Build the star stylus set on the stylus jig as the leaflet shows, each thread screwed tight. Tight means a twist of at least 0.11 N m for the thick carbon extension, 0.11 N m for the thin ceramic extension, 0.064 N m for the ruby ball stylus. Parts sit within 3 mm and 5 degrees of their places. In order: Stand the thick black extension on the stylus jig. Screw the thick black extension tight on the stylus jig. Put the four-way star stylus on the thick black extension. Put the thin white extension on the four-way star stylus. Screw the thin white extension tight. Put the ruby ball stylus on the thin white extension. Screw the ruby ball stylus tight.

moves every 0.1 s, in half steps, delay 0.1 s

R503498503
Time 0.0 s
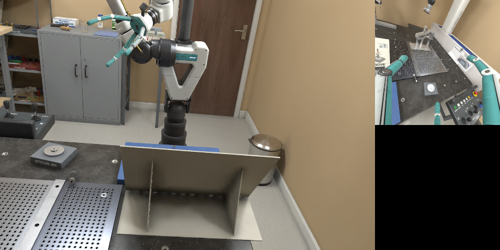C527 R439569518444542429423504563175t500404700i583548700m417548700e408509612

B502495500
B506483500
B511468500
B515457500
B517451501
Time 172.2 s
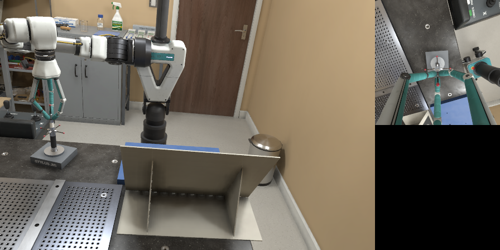C527 R395628492500600500578500562007t500491699i509505699m491505699e342580558

R503496503500648500500
R503496503500648500500
R503496503500646500500
R503496503500624500500t500505498i493497497m507496497
R503496503500584500500t500499500i500500501m501500500
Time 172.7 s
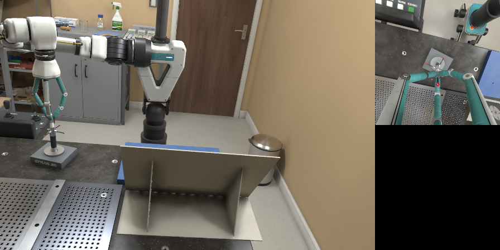C527 R395628492500600500597500475007t500491699i509505699m491505699e342580558

R503496503500522500500i501500500m499500500
R503496503500452500500t500499500i501501500m499501500e497500507
R503498503500398500500t500498500i502501500m498501500
R503498503500368500500t500497500i502502500
R501498503500358500500t500495500i503502500m497502500
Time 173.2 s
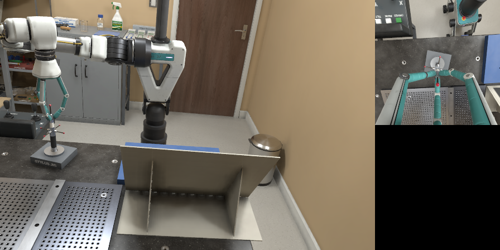C527 R395627492500600500586500449011t500489699i511505699m489506700e342580558

R502498501500354500500m497502500
R502496501500354500500i502501500e498500506
R501496503500354500500i501501500
R503496503498354499500
R503498503499354502500
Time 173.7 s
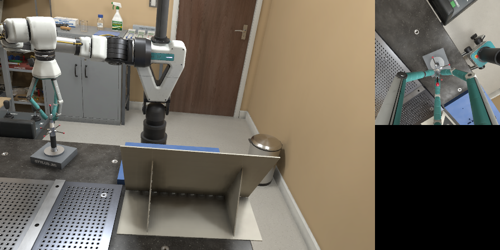C527 R395627492500600500585500553020t500483699i514508699m485508700e342580558

R501498503499352502500
R501498503500352500500
R501496503500352500500e500500504
R501498503500354500500
R504496501498354499500
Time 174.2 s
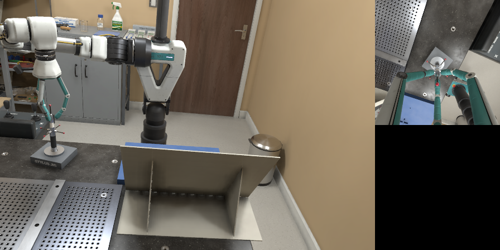C527 R395628492500600500498500600020t500483699i514508699m485508700e342581558

R504496501500354500500
R501498503500354500500
R501498503500352500500
R501498503500352500500e500500504
R503496503500352500500
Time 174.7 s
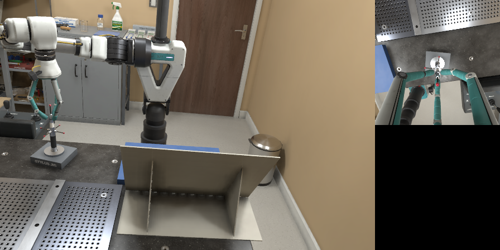C527 R395627492500600500419500559020t500483699i514508699m485508700e342581558

R503496503500354500500
R503498503500354500500
R501498503500354500500
R501498503500352500500
R501496503500352500500e500498506
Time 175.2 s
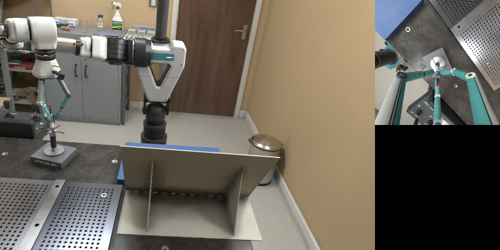C527 R395627492500600500412500452020t500483699i514508699m485508700e342581558

R501496503500352500500
R501496503500354500500
R503498503500354500500
R504498501500376500500t500504500i496498500m505497500
R504498501500416500500
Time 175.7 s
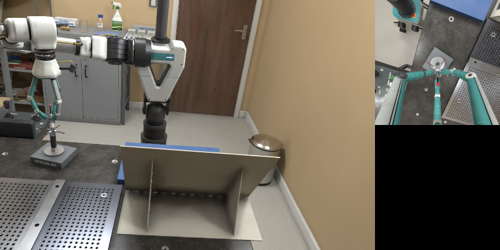C527 R395627492500600500496500400020t500483699i514508699m485508700e342581558

R501496503500454500500t500504500i496498500m505497500
R501496503t500504500i496498500m505497500
Rt500504500i496498500m501500499
Rt500505500i500499500
Rt500503499i495497498m507496497
